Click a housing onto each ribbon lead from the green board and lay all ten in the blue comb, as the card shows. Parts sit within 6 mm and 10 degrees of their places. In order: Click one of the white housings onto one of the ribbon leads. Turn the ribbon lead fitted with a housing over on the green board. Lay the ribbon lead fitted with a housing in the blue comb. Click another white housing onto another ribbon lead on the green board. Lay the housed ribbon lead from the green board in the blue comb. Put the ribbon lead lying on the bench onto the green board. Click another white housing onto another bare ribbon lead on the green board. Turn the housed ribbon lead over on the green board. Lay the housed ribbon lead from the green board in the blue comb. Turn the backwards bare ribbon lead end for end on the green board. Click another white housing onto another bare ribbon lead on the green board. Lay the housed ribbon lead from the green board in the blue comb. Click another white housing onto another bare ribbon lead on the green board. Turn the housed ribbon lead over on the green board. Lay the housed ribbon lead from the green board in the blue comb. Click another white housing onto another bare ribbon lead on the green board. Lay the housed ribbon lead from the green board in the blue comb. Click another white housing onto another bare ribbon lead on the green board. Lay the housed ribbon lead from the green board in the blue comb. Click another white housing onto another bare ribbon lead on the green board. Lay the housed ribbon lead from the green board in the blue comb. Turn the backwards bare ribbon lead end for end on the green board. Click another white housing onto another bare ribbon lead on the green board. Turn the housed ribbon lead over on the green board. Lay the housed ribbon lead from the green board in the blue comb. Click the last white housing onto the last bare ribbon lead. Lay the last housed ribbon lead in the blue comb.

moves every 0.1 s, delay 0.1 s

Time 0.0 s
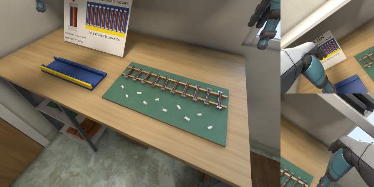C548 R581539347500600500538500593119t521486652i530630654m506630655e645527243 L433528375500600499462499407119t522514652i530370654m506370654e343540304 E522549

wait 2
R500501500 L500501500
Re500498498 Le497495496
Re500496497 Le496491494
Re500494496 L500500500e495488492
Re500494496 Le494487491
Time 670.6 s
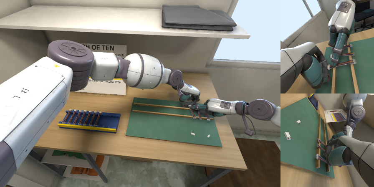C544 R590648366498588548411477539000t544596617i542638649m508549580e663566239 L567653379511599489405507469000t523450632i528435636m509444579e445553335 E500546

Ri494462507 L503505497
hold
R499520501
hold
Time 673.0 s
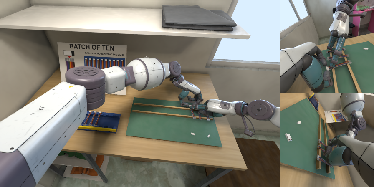C544 R589648366498588548411477539000t544596617i538636650m508549580e663566239 L568652376508594468401505491009t524463633i526420635m508445593e453571330 E500546

Ri499464506
Ri500464507
Lt500496500i500502500
L502504502499501500500t500493500i501505500
L502504501498501500500
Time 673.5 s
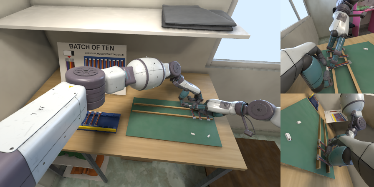C544 R589648366498588548411477539000t544596617i539636650m508549580e663566239 L568652376508594467401505491007t524461634i526421635m508445593e454571330 E500546

Lt500501500i500505500
Ri500464506 Li500502500
Lt501499498i500502499m500500499
Lt501495497i501503498m500500496
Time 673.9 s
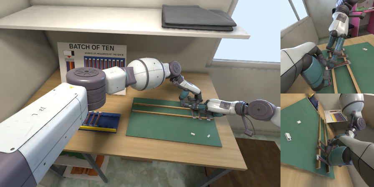C544 R589648366498588548411477539000t544596617i539636650m508549580e663566239 L568652375508594466400505491005t524461634i527426636m508445593e454572330 E500546

Lt501494497i501504497
Li501504498m500500496
L502504504t500495499m500500496
Ri500465506 Lt500496499m500500496
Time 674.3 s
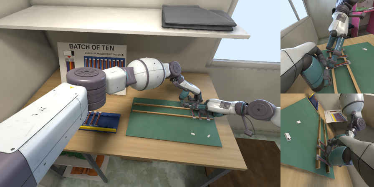C544 R589648366498587548411477539000t544596617i539635650m508549580e663566239 L568652375508594466400505491003t524459632i527427634m508445588e454572330 E500546

L502504504t500498500i500501500m500500496
Lt501497499i500502500m501500496
Lt501496499m501500496
Ri500466506 Li500503499m500500496
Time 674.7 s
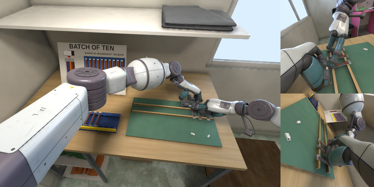C544 R589648366498587549411477539000t544596617i540635650m508549580e663566239 L568652376508594466400505491003t524460633i527427635m509445583e454572330 E500546

Lt500497499i500502499m500500498
Lt500499500i500501500m500500501
Lt500501500i500498501m500500503
Lt500502500i500497501
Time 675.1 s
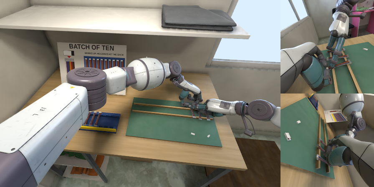C544 R589648366498587549411477539000t544596617i540636650m508549580e663566239 L568652376508594466400505491002t525459633i527428633m509445581e454572330 E500546

Ri501466506 Lt500502500
Lt500503500i499496501
Ri501467506 Lt500503500i499495502
Li499494502
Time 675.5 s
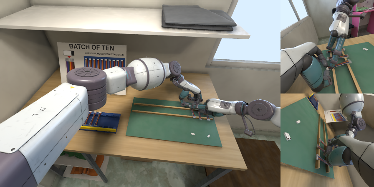C544 R589648366498587549411477539000t544596617i540635650m508549580e663566239 L568652376508594466400505491005t524461633i527426633m509445583e454572330 E500546

Li499495502
Lm500500503
Ri501467506 Lm500501506
R501517499i501468506 Lm500500507
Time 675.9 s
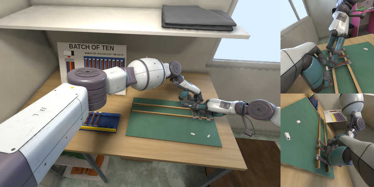C544 R589648366498587549411477539000t544596617i540635650m508549580e663566239 L568652376508594466400505491010t524463633i526421635m509445585e454572330 E500546

R500514500 Lm500500506
R499511501i501468506 L501502502
R499509502 L501500501m500500502
Ri500472505
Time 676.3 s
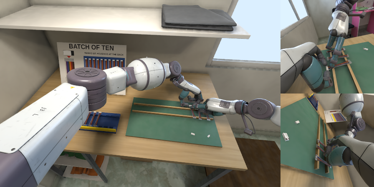C544 R588647367498588548411477538000t544596617i541631651m508549580e662566240 L568652375507594466400505491010t524463633i526421635m509446592e454571330 E500546

hold
Ri499476504 Lm500500501
hold
Ri498478504
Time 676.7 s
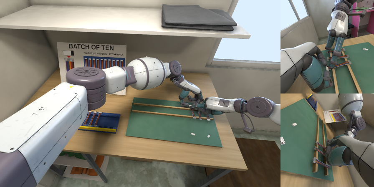C544 R587646367497589546411477540000t544596617i541627653m508549580e662566240 L568652375508594466400505491010t524463633i526421635m509446593e454571330 E500546

Ri498480504
Ri499481503 L501502500
Ri499483503
Ri499484503
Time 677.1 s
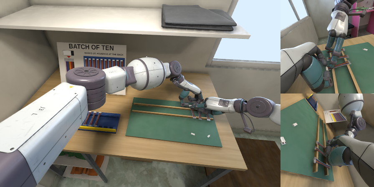C544 R587647366498589546411477539000t544596617i540628653m508549580e662566240 L568652375508594466400505491010t524463633i526421635m509446593e453571330 E500546

Ri499485503
Ri500486503
Ri500487502
R505512501i500488502
R505510501i500489502
R504507501i500491502
R504505502i500492502 L500502501
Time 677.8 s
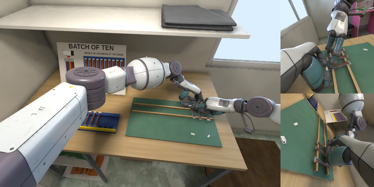C544 R588647366498589545411478539000t544596617i540629652m508549580e662565240 L568652375507594466400505491010t524463633i526421635m509446593e453571329 E500546

Ri500494502
Ri500495501
Ri500496501
Ri500497501
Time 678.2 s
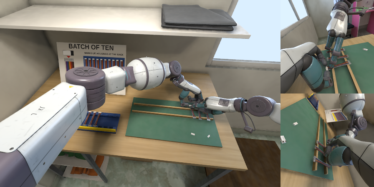C544 R588646366500589545410480539000t544596617i541631651m508549580e662565240 L568652375507594466400505491010t524463633i526421635m509446593e453571329 E500546

Ri500497501
R502504501i500498501
R501502501i500499500
R501499501
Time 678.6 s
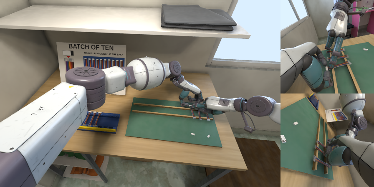C544 R588646366500590544410481540000t544596617i540632651m508549580e662565240 L568652375507594466400505491010t524463633i526421635m509446593e453571329 E500546

R501496500i499500500
R501491500
R501486500i500503499
R504484499i500504499
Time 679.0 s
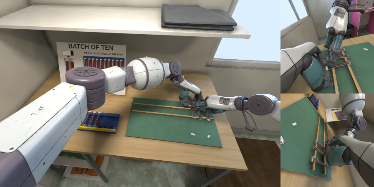C544 R588643366502590544410483540000t544596617i540632651m508549580e662563240 L568652375507594466400505491010t524463633i526421635m509446593e453571329 E500546

R509486498500502500500
R523486494500504500500
R539484490500506500500
R537486490500505500500
